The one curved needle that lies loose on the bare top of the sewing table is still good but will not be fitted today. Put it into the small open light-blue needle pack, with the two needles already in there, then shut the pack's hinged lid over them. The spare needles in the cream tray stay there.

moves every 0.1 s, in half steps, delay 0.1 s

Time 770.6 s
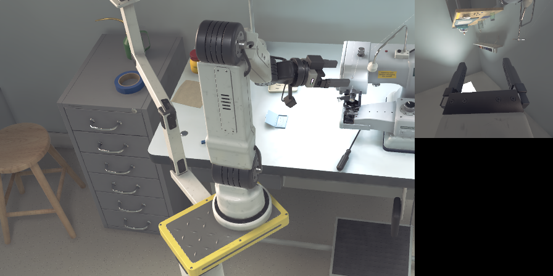C542 R548727548593530519480498598068

hold
R500506503503502502500
R502514507507506508500
R505528514515512517500
R504542524526520525500
R503556535534528531500
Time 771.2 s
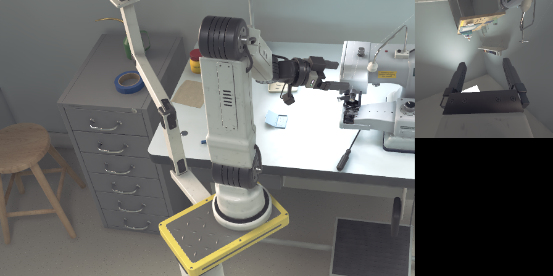C542 R549732550592536516487488599068

R501562544540534533497
R496564550545538533500
R493562555546540528500
R489560560546542526500
R485560565546544523500
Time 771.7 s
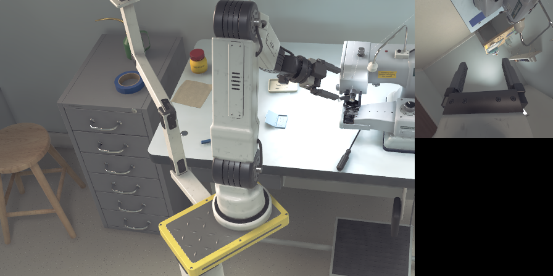C542 R548747561583556506523456586065

R481560567545546520500
R480558568546546516500
R476558570546548513500
R475558572546548513497
R473558570544548512500
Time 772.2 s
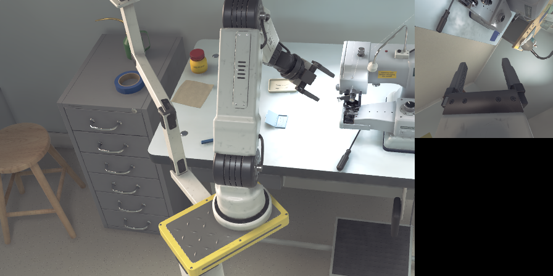C542 R542764581573569498564433537065

R473558570544550509500
R474560569545550507500
R477560566544550506500
R479562562544552506500
R483562561543552503497
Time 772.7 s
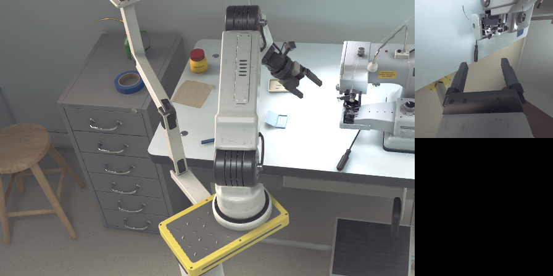C542 R536781600566575495572435475062

R490564558543552503500
R498564554543552503500
R508566549543552503500
R517566546543552503500
R529566540543550503500
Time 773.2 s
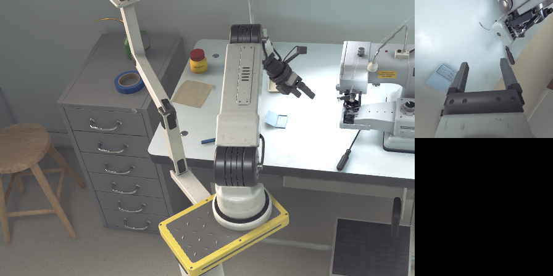C542 R535798615561579494546458422059

R539568535543550503497
R548564527542548502500
R554558519539544502500
R549544512530534503500
R534528506519522502500
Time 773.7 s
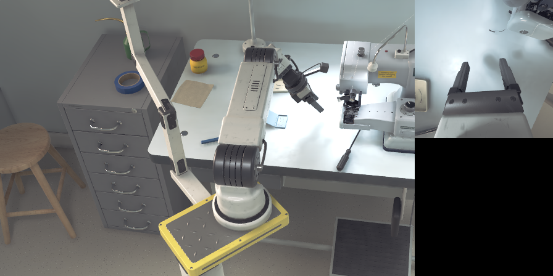C542 R547815622558582498506493400056

R519514502510512500500
hold
hold
R502502501500498500497
R510508500
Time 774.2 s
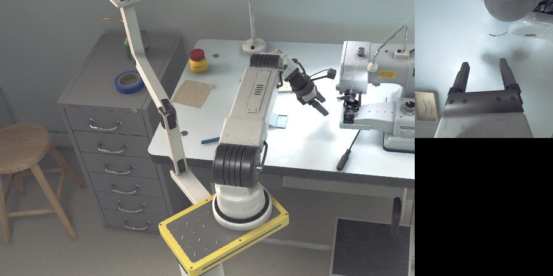C542 R551818623557582499498500400054

R522514497500500497496
R538524497501500496500
R551532496501498496496
R554532496501498496500
R551528496499498494500
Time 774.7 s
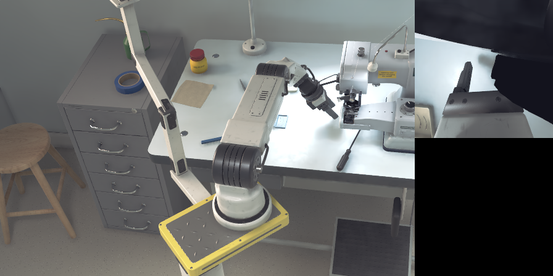C542 R560824622559580500499500400045

R541522499499498494500
R530516500499500494500
R516512502501500496500
R507512501
hold
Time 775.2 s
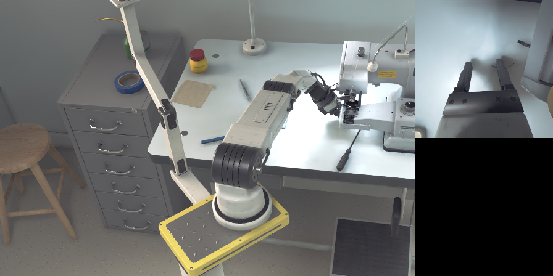C542 R568829622563578500500500400045

hold
hold
R498502499499500507500
R496502499500500513500
R490502500500500510500
R486502499499500507500
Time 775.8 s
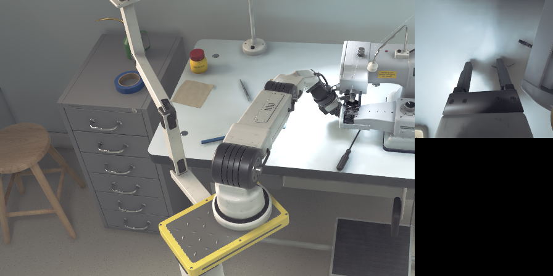C542 R568829622559581500500500400045

R483502499500500510500
R483502499499500514500
R480502500500500520500
R477504500500500523500
R474504500500500526500
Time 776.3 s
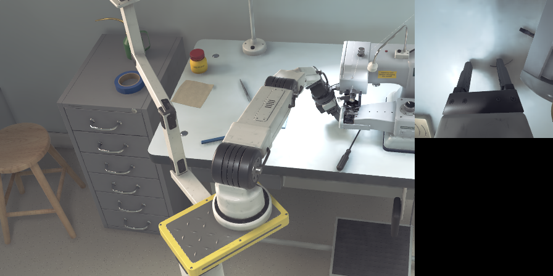C542 R563829622547588500500500400045

R470504500500500526500
R468502498500500523500
R470502500498500522500
R470502500500500520500
R470502500501500516500
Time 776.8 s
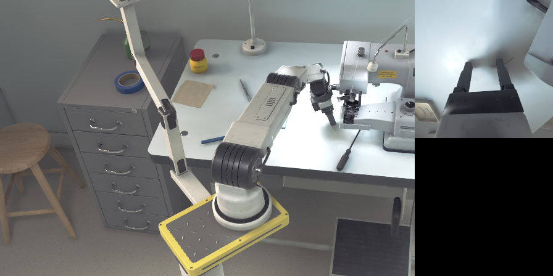C542 R556830622527596500500500400045

R472502501500500510500
R473502499
R473502499500500503500
R473502499
R476502499
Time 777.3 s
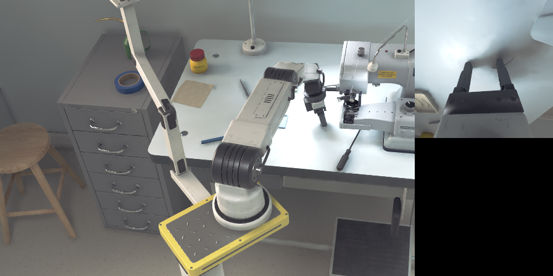C542 R548830622521598500500500400045

R480502500
hold
R494502501
hold
hold
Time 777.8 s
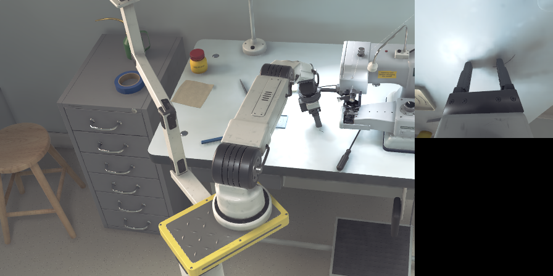C542 R545830622521598500500500400045

R503490500500496500500
R503480500499490502496
R506476499498474503500
R501484496495458504492
R498490496495444504500
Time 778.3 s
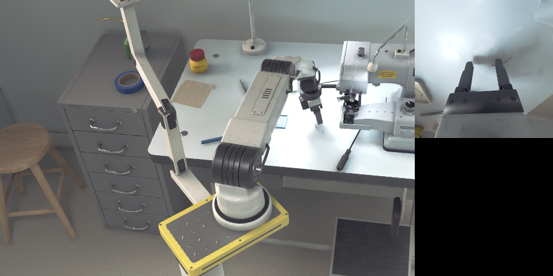C542 R545826621519598501514499401036

R496494495494436505496
R495494494492434507500
R495494494492434507495
R495496494494434505500
R495498494494434505496
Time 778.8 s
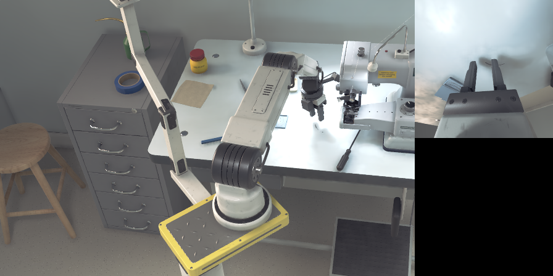C542 R544825620512599504567495426027

R495496494492434507500
R495496494492434507495
R495496494494434505500
R495496491494434505496
R496496492494440505500
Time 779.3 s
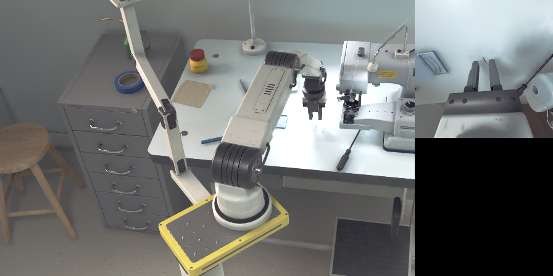C542 R542824618504600503598496479014

R496496495495448506500
R496498495496462505500
R498500496496476502500
hold
R499500502500498500500
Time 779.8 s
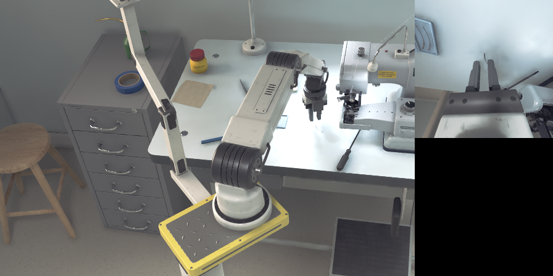C542 R542823616500600500599500515014

hold
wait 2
R502510497500502500500
R502522494500504500500
R501530493500506500500
R501530493
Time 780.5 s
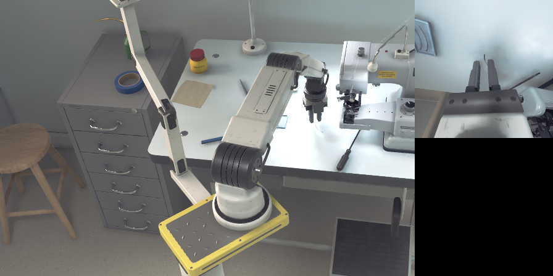C542 R542825616500600500599500514014

R501522496500502500500
R501514498
R500508500
hold
R500502500500500500497
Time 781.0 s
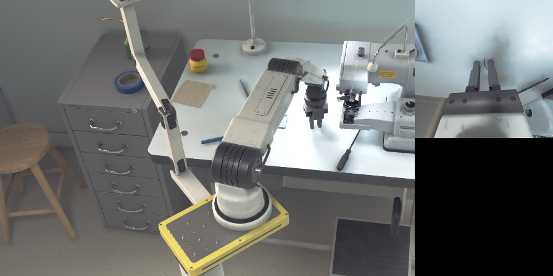C542 R542830615500600500599500512014

hold
R500502500500500500497
hold
R500502500500500500497
hold
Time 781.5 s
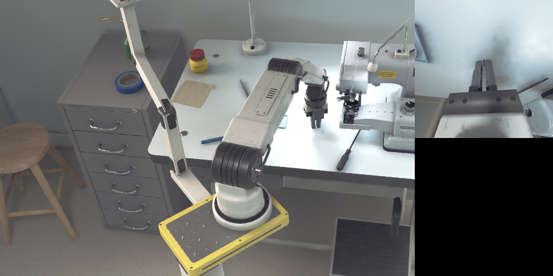C542 R542830615500600500599500512006

hold
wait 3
R498492499
R497482500500502500500
R489466507500508500500
R476460512500518500500
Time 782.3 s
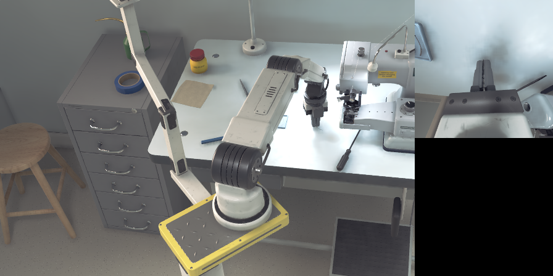C542 R542828615500600500599500510002

R457470523500534500500
R442488529500546500500
R433498534500552500500
R433500534500554500500
R435502531500552500500
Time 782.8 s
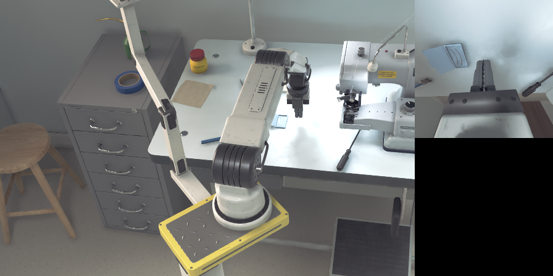C542 R530823622500600500598500478002

R441502530500548500500
R458508521499534502500
R476514512502520501500
R489510504
R496504502500502500500
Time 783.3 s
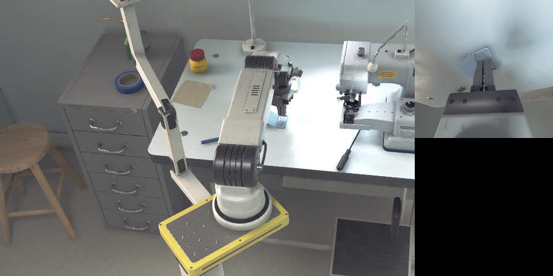C542 R517824628500600500583500445002

hold
hold
hold
R503510500
R504518498
R501520498
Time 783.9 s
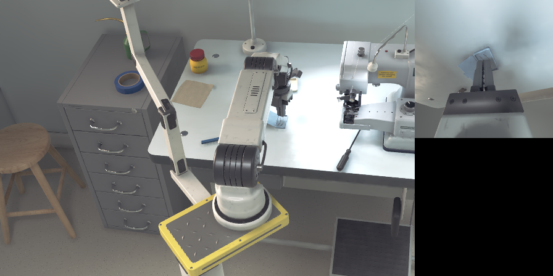C542 R516826628500600500583500444002

R500514500
hold
R500502500500500500507
hold
hold
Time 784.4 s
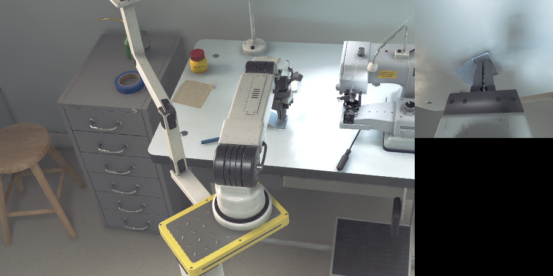C542 R517829628500600500583500444006

hold
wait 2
R500490500
R498476499498498499506
R492464501499494489500
R480460502497486478500
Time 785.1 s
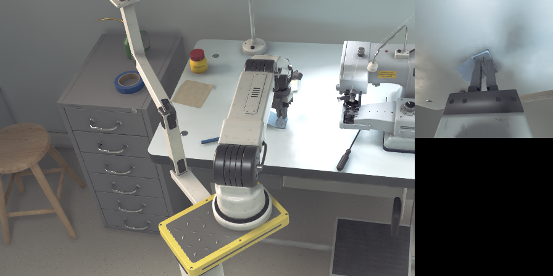C542 R516826628500600500583500444013

R465472503495476461500
R452490503492468448500
R448498505493466444500
R454500504494470449500
R466498504497478462500
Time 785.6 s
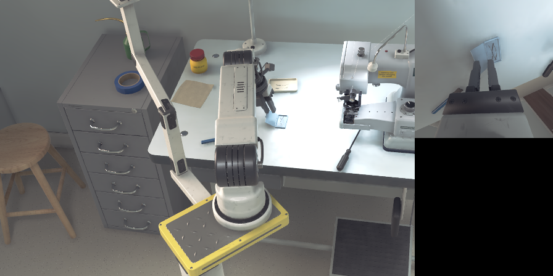C542 R507821629537593499587465465013

R479498504497486475500
R489500501497492488500
hold
hold
hold
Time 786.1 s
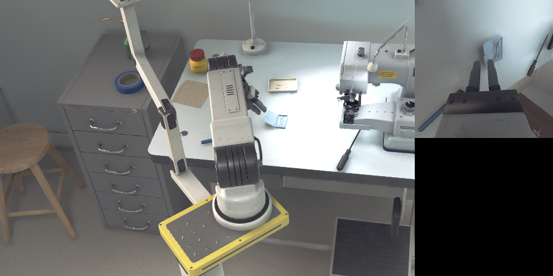C542 R501820630555583502581447477013

R507510498
R514520495
R519524495502500501500
R522524494500500503500
R521522493500500503500
R516518495502500504500
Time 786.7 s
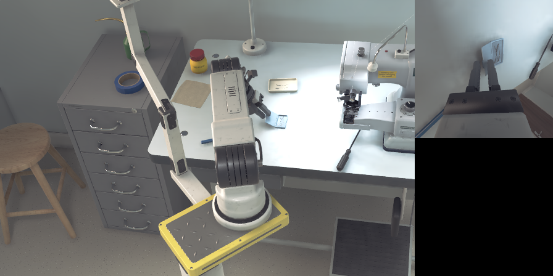C542 R505825628555584502582447477013

R510510497503500510500
R503502500505500516500
R503498500508500529497
R504496498509500540509
R505496496512500547500
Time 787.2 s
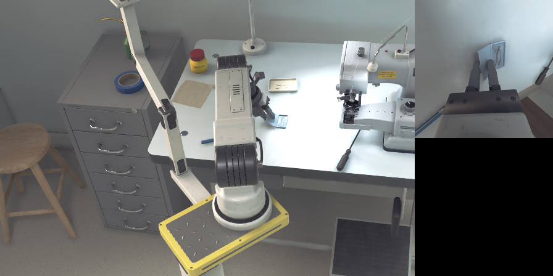C542 R507827628543590506588460475013

R508496496513500548500
R511494496513500545500
R510494497511500541500
R508494499512500540500
R508492499512500540500
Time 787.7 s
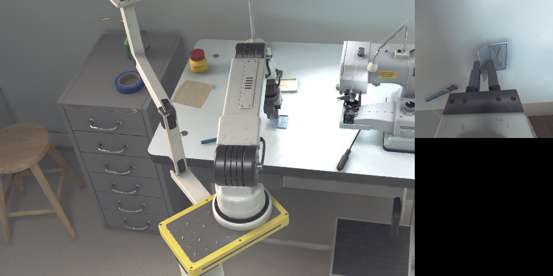C542 R509825627507599516596498472013

R510494497511500541500
R510494497513500543500
R508496499512500537500
R506496499508500526507
R503496500
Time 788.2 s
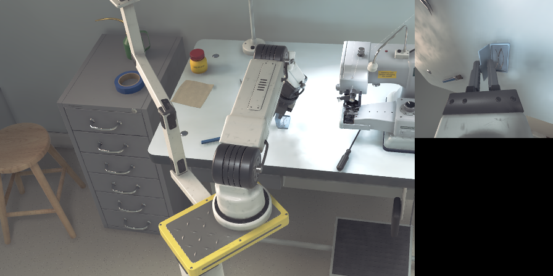C542 R512824626468591527589539474013

R502494501500500497510
R500494500497498485500
R502492497492498474503
R505490496490500470500
R506490499490500470500
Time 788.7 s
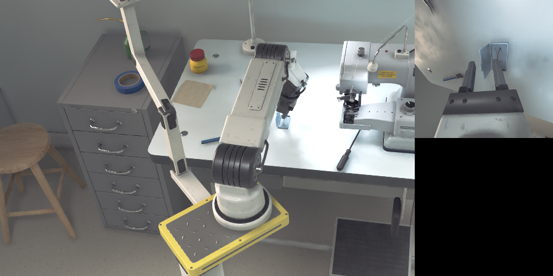C542 R513822626473593526591533475031

R506494499494500475500
R503496500496500482500
hold
R500498500
hold
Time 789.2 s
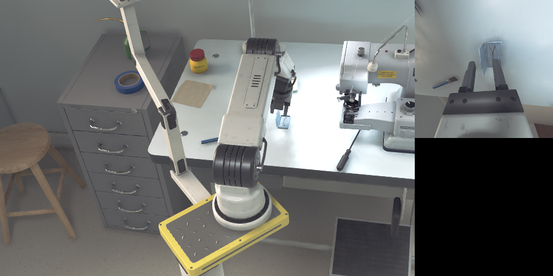C542 R514820626491597521595514473031

hold
R503502500
R510506497498500496500
R519510495498500493500
R526512492498500493500
R530516490498500493500
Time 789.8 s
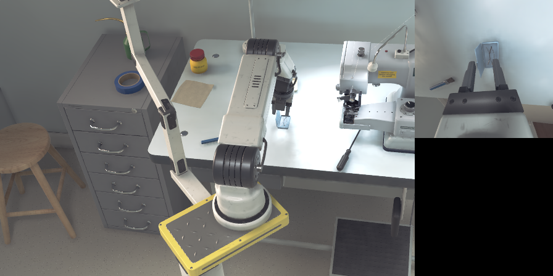C542 R516821625494598520596511473031

R529518492498500493500
R525522494
R519522495
R512522497
R506514499
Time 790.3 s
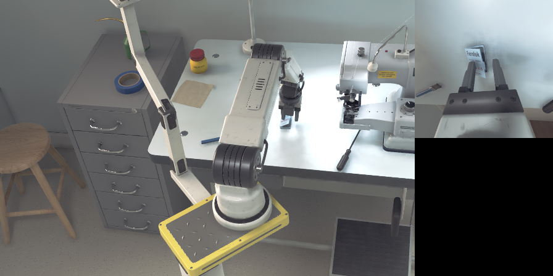C542 R523827623498598518596507473031

hold
hold
R501490498501502498500
R501476498502502497507
R500454500511500493500
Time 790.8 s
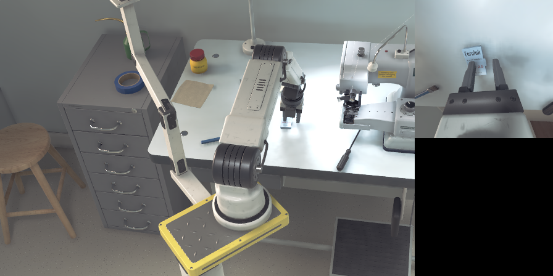C542 R524827623499598519596507472033

R498440496520500490511
R497434488529502485500
R494434478536504480508
R490432470536502480500
R490432464532502482500
